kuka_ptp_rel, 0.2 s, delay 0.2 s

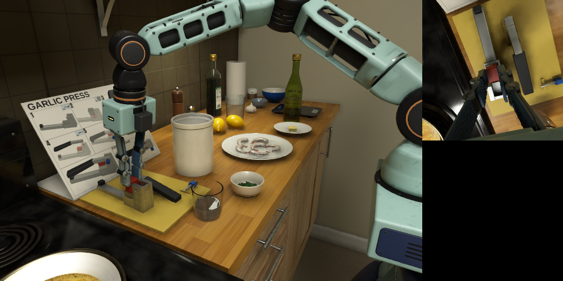R joints 15 55 63 84 -58 68 -118, 595 206 90, 15 -2 -99, -10 -99 0, 21. Torso joints 393. Base. Camera 132 638 401, 46 -81 -36, -87 -49 -2

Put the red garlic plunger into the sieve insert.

PTP_REL {A1 -0.10, A2 0.30, A3 -0.35, A4 0.28, A5 -0.30, A6 -0.52, A7 0.28}
GRIP(11.0)
